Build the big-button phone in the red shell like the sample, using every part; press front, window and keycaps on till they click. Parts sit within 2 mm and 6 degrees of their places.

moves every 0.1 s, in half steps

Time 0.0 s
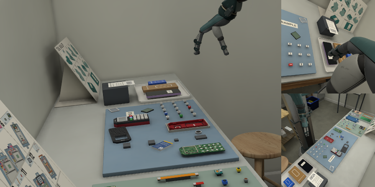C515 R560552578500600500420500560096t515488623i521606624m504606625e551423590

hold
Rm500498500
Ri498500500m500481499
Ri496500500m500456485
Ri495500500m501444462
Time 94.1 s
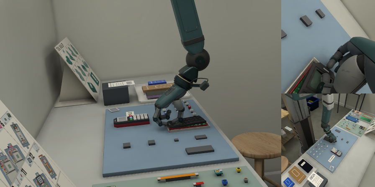C515 R515603530502600506401502485006t518532606i518562608m507544573e533462535

Rm500500501
Rt500497500i499503500
hold
Rm499500501
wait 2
Rt500505500i501495500
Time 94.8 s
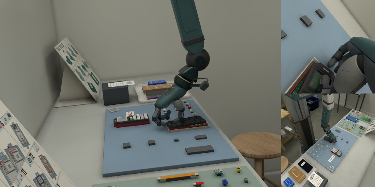C515 R515603530502600506401502485011t518528606i517566608m506544574e533462535

hold
Ri501495500
Ri500495500
Ri500495500
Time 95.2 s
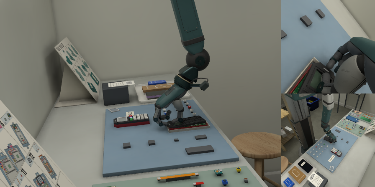C515 R515603530502600506401502485004t518533606i518560609m506544574e533462535

Rt500497500i500499499
Rt500500499i500498498m500500498
Rm500500497
Rt500503499i500497499
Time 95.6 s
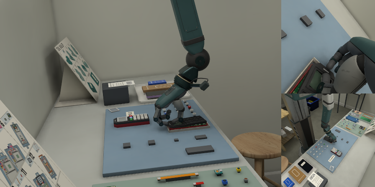C515 R515603530502600506401502485005t518532606i518559608m506544572e533462535

R501500501m500500497
R503500503m500500497
Rm500500497
Rt500501499i501496498m500500497
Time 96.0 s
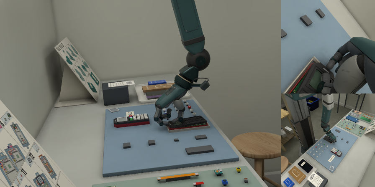C515 R515603531502600506401502485004t518533606i518560608m506544568e533462535

hold
hold
R501500501497504500500
R501500501496508499500
R501500501496508499500
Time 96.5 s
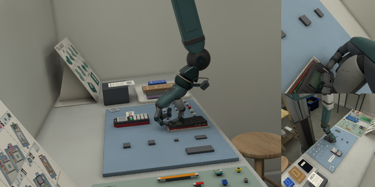C515 R516603531502600505401503488004t518533606i518559608m506544567e533462535

R500500500494508500500
R500502500494508500500
R500500503494510500500
R500500503496508499500
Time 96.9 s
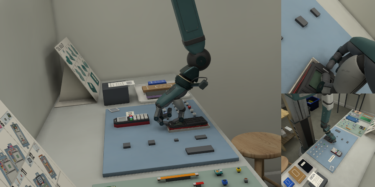C515 R516603531502600500400502495004t518532606i518559608m506544567e533462536

R501502501496506499500
R500500500497504500500
hold
hold
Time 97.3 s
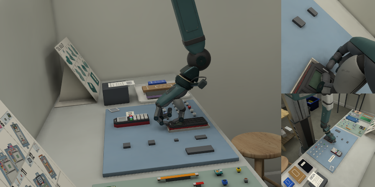C515 R516603531502600498400502498004t518532606i518559608m506544567e533462536

R500500500499502499500
R499500501497504500500
R499500501497504500500
R500500500497504500500
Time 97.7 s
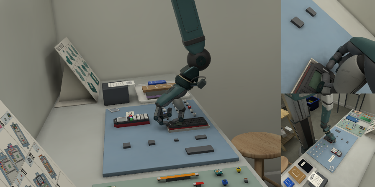C515 R516603531503600496400503500004t518532606i518559608m506544567e533462536

hold
hold
Ri500497499
Rt500501500i500499500
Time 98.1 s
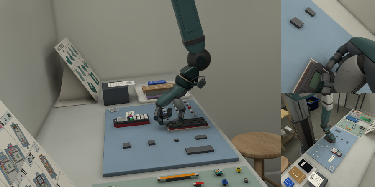C515 R516603531502600496400503501004t518532606i518559608m506544567e533462536

Rt500499500i500501500
Rt500496500i500503500
Ri500504500
Rt500498500i500504500m500500502
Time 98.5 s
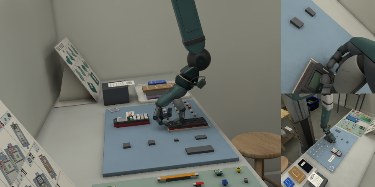C515 R516603531502600496400503501009t518529606i518562608m506544567e533462536

Rm500500505
Rm500500506
Ri499501500m500500505
hold
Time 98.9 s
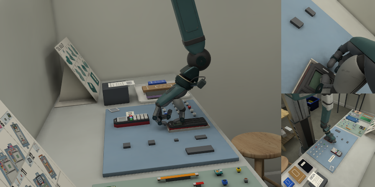C515 R516603531502600496400503501010t518529606i518565608m506543573e533462536

hold
R500494500m500500501
R500486500
R500482500
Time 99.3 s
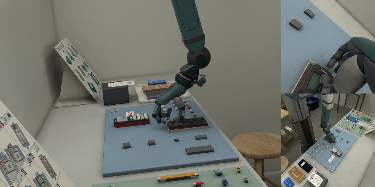C515 R516601531502600496400502501010t518529606i517565608m506543574e533461536

R501482501
hold
R500496500
hold
hold
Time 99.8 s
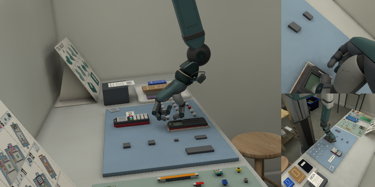C515 R516599531502600496400502501010t518529606i517565608m506543574e532458536

R513500501501498501500t499498500i500502499
R531500501501496501500
R551500500503494503500i500501500
R564500501503492506500
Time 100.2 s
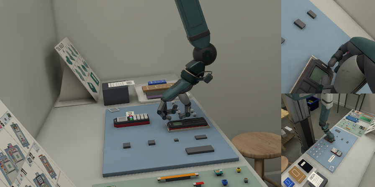C515 R522599531501600497400501498012t517527606i517567607m506543574e533459536

R558502501503494506500
R541504502503494503500
R518510501
R506514500
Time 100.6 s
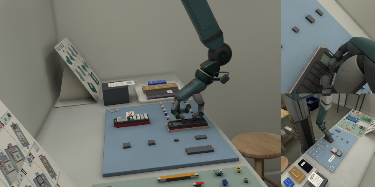C515 R531600531499600500400499494012t517527606i517567608m506543574e533463535

R500512500
R500506500501498501500
R500502500
R500502500
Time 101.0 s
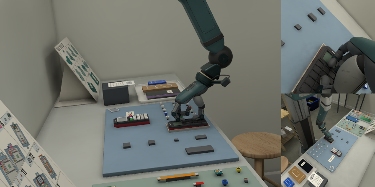C515 R531601531498600500400498493012t517527606i517567608m506543574e533465535

hold
R500500500501498499500
hold
hold
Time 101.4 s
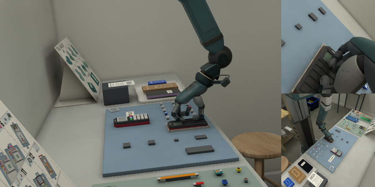C515 R531601531499600501400499492012t517527606i517567608m506543574e533465535

R501500501501498501500
hold
R500498500
R500492500
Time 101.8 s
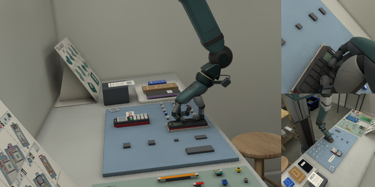C515 R531601531498600502400498492012t517527606i517567608m506543574e533465535

R500484500
R500478500
R500484500
hold
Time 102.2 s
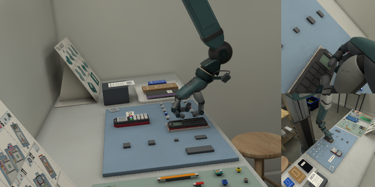C515 R531598531498600502400498492012t517527606i517567608m506543574e533462535

hold
hold
R499500499497502500500
R500502497496504499500
R501508499497504500500
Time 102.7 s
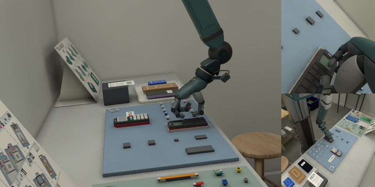C515 R531598531498600500400498493012t517527606i517567608m506543574e533462535

R501516499
R500518500
R500514500
R500508500
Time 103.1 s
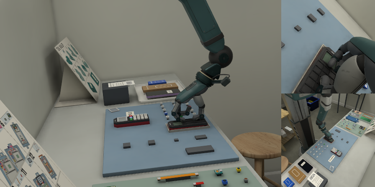C515 R531601531498600500400498494012t517527606i517567608m506543574e533465535

hold
R500500500501498499500
R499500501
hold
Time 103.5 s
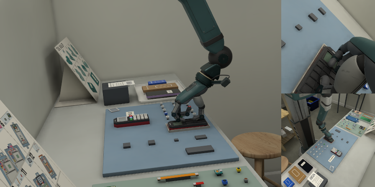C515 R531602531499600500400499493012t517527606i517566608m506543574e533465535

R500500503501498501500
hold
hold
hold
R499500501501498499500
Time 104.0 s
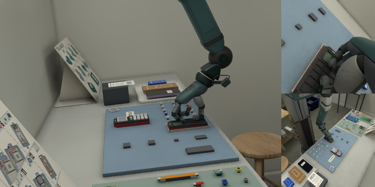C515 R531601531498600501400498492012t517527606i517566608m506543574e534465535

R499498501
R500492500
R500484500
R500478500
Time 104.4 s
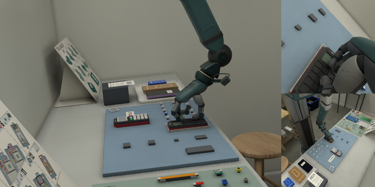C515 R531600531499600502400499491012t517527606i517566608m506543574e533463535

R500484500
R500494500
hold
hold
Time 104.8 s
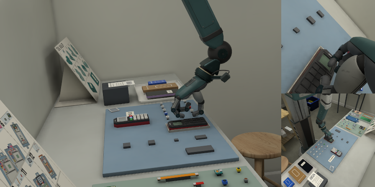C515 R531598531499600502400499491012t517527606i517566608m506543574e533461535

R501500499497504500500
R501502499496506502500
R500510500497504500500
R500516500
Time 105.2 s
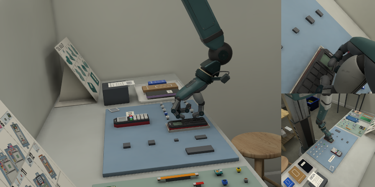C515 R531599531498600500400498494012t517527606i517566608m506543574e533463535

R500516500
R500514500
R500508500
R500502500501498501500
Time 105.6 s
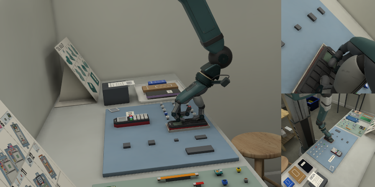C515 R531602531498600500400498494012t517527606i517566608m506543574e533465535

hold
hold
R501502501501498499500
hold
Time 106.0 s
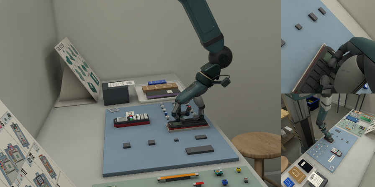C515 R531602531499600501400499493012t517527606i517566608m506543574e534465535

hold
R499500501501498501500
hold
hold
R500498500
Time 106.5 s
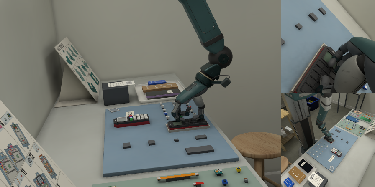C515 R531602531498600502400498492012t517527606i517566608m506543574e534465535

R500494500
R500484500
R500478500
R500484500
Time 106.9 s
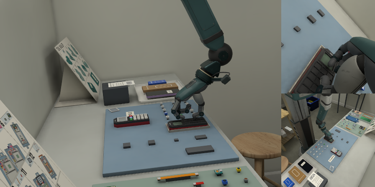C515 R531599531498600502400498492012t517527606i517566608m506543574e533463535

hold
hold
hold
R490500499499500501500t500497500i500503500
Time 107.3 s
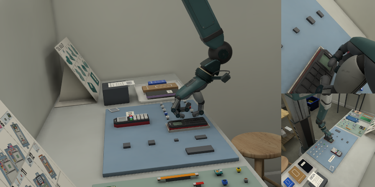C515 R531598531498600501400498492013t517527606i517566608m506543574e533462535

R476500497497502506500
R462500495496502510500
R454502494498502511500
R466508496498502509500
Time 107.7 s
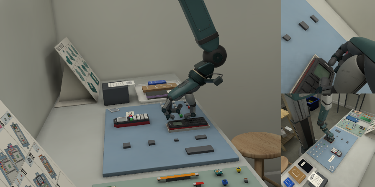C515 R522598530491600500401491493017t517524606i517569608m506543574e533463535

R483516498
R496522499500500503500
R500524500
R501524501
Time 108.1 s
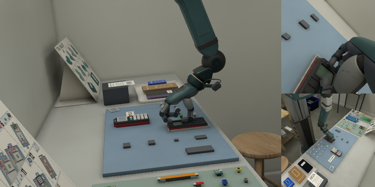C515 R521601530490599499401489494016t517526604i517569608m506543574e534466535

R501530501
R500530500t500498503
Rt500497504
hold
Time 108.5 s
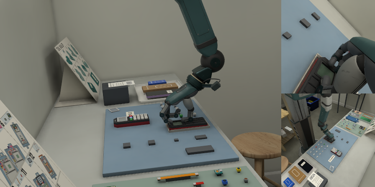C515 R521602530492600499401492494014t517527603i517569608m506543574e534466535

Rt500496505i499500500
Rt500495506
R500520500
R500508500t500494506
R500490500t500493507
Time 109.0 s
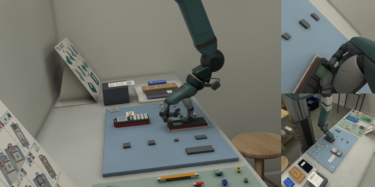C515 R521601530491600499401491494016t517525606i517569608m506543574e534465535

R500474500
R501470501
R503474500t500502498
R500486500t500504496
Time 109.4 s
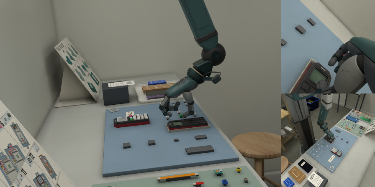C515 R521595530490599499401490494020t517521609i517569608m506543574e533461535

hold
hold
R500500500
R500502500
R499510499
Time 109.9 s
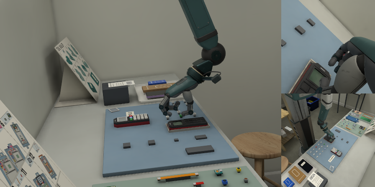C515 R521596530489599499401489494017t517524607i517569608m506543574e533461535

R499520499
R500524500
R500526500
R501528501
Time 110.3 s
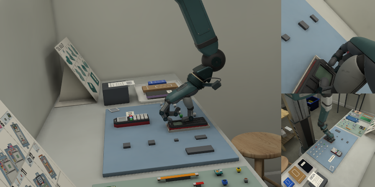C515 R521601530489599499401489493017t517524606i517569608m506543574e534466535

R500530500
R500534500t500500501
R500540500t501500503
R499540501t501499504
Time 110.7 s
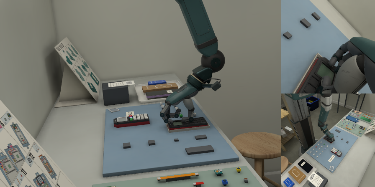C515 R522602530492600499401492494015t516526603i517569608m506543574e534466535

R494502500500500500500t501497505i500501500
R496502499500500500500
Rt500496504
R503506500t500497503
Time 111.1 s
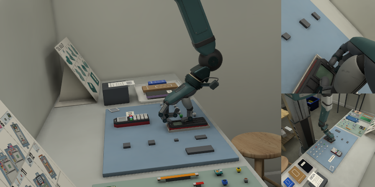C515 R521601530494600499400494494016t517525606i517570608m506543574e533464535

hold
hold
R501504501t501496502
R501502501t501495502
R501502501
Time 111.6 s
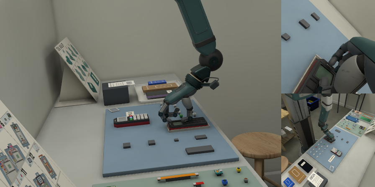C515 R521601530493600499400493494017t517525607i517570608m506543574e533465535

R501500501
R500498500
R500496500t500499500i500499500
R503490500t500503498i501497499m500500498
R507484501i500497499m500500497
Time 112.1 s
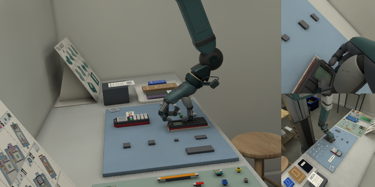C515 R521600530493600499400493494019t517523607i517569607m506543574e533464535

R526488502500500503500t500502499i500500501m500500499
R545496504500500506500i500501501m500500502
R563500506499500507500
R565502505499500507500i500501500
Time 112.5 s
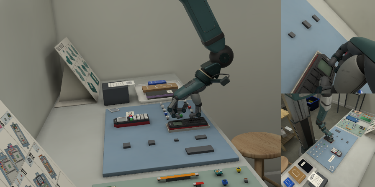C515 R530598530489599499401489494016t517525606i517569608m506543574e534466535

R547508505500500506500
R526514502
R510514501
R503508503
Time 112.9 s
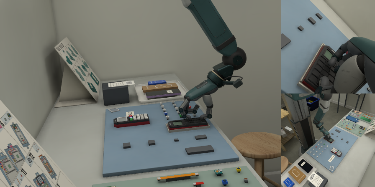C515 R537600531487599499401487493017t517525606i517570608m506543574e535472535

R499504504500502500500
hold
R499500501
Rt499499501
hold
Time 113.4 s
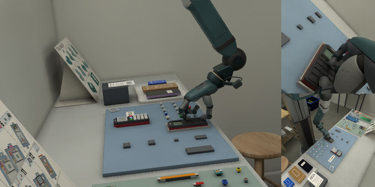C515 R536601532487599499401487494017t518525606i517570608m506543574e535472535

hold
R500502503
R500502506500502500500
hold
R499502504
